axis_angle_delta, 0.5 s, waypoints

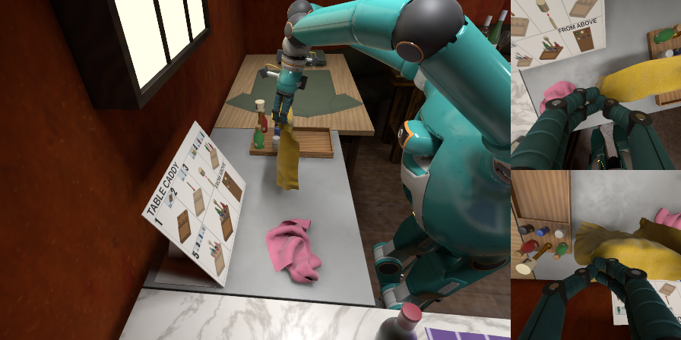R 510 -202 318, 17 6 -98, -15 99 3, 0, tips 0 -5 146, 12 4 147, -12 5 146. L 511 -27 319, 17 -4 -98, -30 -95 -2, 0, tips 0 6 144, 12 -3 147, -12 -1 145. Base. Camera 484 719 711, 11 -78 -61, -99 -11 -4

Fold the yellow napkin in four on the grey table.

right position: 0.0 -0.1 0.0; rotation: -0.02 -1.00 -0.03 13.8; thumb: 0.0 1.6 -0.8; index: 0.0 -1.1 -0.5; middle: 0.0 -1.2 -0.6
left position: 0.0 0.4 0.0; rotation: 0.21 -0.74 -0.64 19.3; thumb: 0.0 -1.3 -0.6; index: 0.0 1.1 -0.5; middle: 0.0 0.9 -0.4
base: 0.0 0.0 0.0
